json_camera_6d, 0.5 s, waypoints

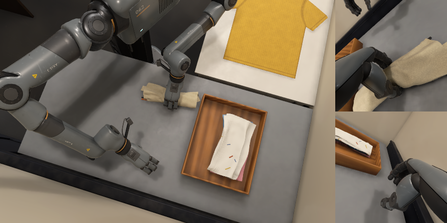R -79 192 1020, 22 29 93, 74 57 -36, 50, tips 17 13 124, 27 80 124, 6 80 124, -16 80 121. L 11 -68 1187, 0 20 98, 20 -96 19, 55, tips 17 -13 124, 27 -84 125, 6 -85 124, -16 -85 121. Base. Camera 1165, 0 -20 -98
{"right": {"position": [-0.079, 0.192, 1.020], "rotation": [0.634, -0.768, 0.092, 0.741, 0.569, -0.355], "gripper": 0.050, "thumb": [0.017, 0.013, 0.124], "index": [0.027, 0.080, 0.124], "middle": [0.006, 0.080, 0.124], "ring": [-0.016, 0.080, 0.121]}, "left": {"position": [0.011, -0.068, 1.187], "rotation": [-0.979, -0.200, 0.044, 0.205, -0.959, 0.194], "gripper": 0.055, "thumb": [0.017, -0.013, 0.124], "index": [0.027, -0.084, 0.125], "middle": [0.006, -0.085, 0.124], "ring": [-0.016, -0.085, 0.121]}, "base": [0.000, 0.000, 0.000]}

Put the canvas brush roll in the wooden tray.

{"right": {"position": [-0.079, 0.192, 1.020], "rotation": [0.634, -0.768, 0.091, 0.741, 0.570, -0.355], "gripper": 0.050, "thumb": [0.017, 0.013, 0.123], "index": [0.026, 0.080, 0.124], "middle": [0.006, 0.080, 0.124], "ring": [-0.016, 0.080, 0.121]}, "left": {"position": [0.012, -0.067, 1.189], "rotation": [-0.979, -0.199, 0.045, 0.204, -0.960, 0.192], "gripper": 0.019, "thumb": [0.018, -0.030, 0.121], "index": [0.025, -0.068, 0.123], "middle": [0.006, -0.070, 0.123], "ring": [-0.014, -0.071, 0.121]}, "base": [0.000, 0.000, 0.000]}
